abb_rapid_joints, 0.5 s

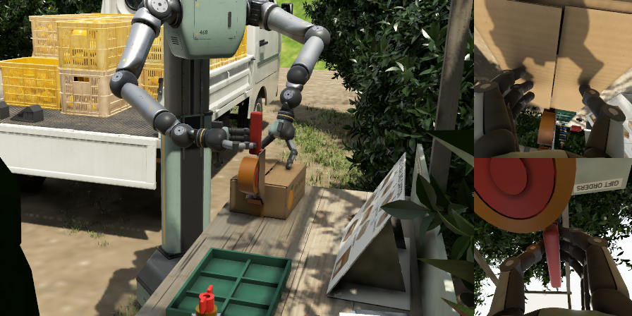R joints 27 36 -37 67 -9 28 -47, 745 -222 257, 79 62 1, -62 79 4, 16, tips 0 -18 145, 23 15 145, 0 16 146, -23 16 147. L joints 76 15 -107 73 -41 -3 6, 610 -39 138, 18 -40 -90, 78 61 -11, 77, tips 0 54 145, 23 -51 146, 0 -41 147, -23 -39 146. Torso joints 866. Base. Camera 2079 -1144 683, -81 52 -28, 54 84 3
T_ROB_R: MoveAbsJ [26.9,36.3,-37.1,66.9,-8.8,27.7,-47.5], vmax, fine, tool0;
T_ROB_R: g_MoveTo 16.2;
T_ROB_R: Set_thumb [0.0,-18.1,144.8];
T_ROB_R: Set_index [23.0,15.4,145.5];
T_ROB_R: Set_middle [0.0,15.8,146.2];
T_ROB_R: Set_ring [-23.0,15.8,147.2];
T_ROB_L: MoveAbsJ [76.5,15.1,-106.9,72.8,-40.7,-3.0,5.6], vmax, fine, tool0;
T_ROB_L: g_MoveTo 76.5;
T_ROB_L: Set_thumb [0.0,53.6,144.9];
T_ROB_L: Set_index [23.0,-51.1,145.9];
T_ROB_L: Set_middle [0.0,-40.6,146.9];
T_ROB_L: Set_ring [-23.0,-39.2,146.5];
Set_torso [866.4];
Set_base [0.0,0.0,0.0];

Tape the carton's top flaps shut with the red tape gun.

T_ROB_R: MoveAbsJ [26.9,36.4,-37.1,67.0,-8.8,27.6,-47.4], vmax, fine, tool0;
T_ROB_R: g_MoveTo 1.6;
T_ROB_R: Set_thumb [0.0,4.1,134.7];
T_ROB_R: Set_index [23.0,-3.4,137.0];
T_ROB_R: Set_middle [0.0,3.9,141.3];
T_ROB_R: Set_ring [-23.0,3.2,142.6];
T_ROB_L: MoveAbsJ [75.7,14.9,-107.2,72.0,-40.2,-2.5,5.1], vmax, fine, tool0;
T_ROB_L: g_MoveTo 49.3;
T_ROB_L: Set_thumb [0.0,33.7,143.8];
T_ROB_L: Set_index [23.0,-32.7,145.6];
T_ROB_L: Set_middle [0.0,-32.1,145.8];
T_ROB_L: Set_ring [-23.0,-30.8,145.4];
Set_base [0.1,-0.2,0.0];
